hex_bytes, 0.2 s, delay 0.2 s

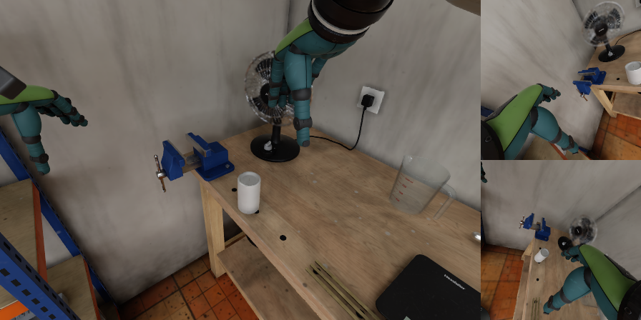R 68 158 319, 0 100 0, -17 0 98, 96, tips 15 -12 123, 21 106 124, 4 106 125, -13 107 122, -28 104 102. L -311 231 365, 2 98 20, -6 20 -98, 96, tips 15 12 123, 21 -106 124, 4 -106 125, -13 -107 122, -28 -104 102. Camera 1467, 0 59 80, 100 0 0

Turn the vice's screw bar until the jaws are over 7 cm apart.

8008008008008008000008008008008008008008008008008008008008008008008667A58B092283C89E000800800800800800800800800800800800800800800800
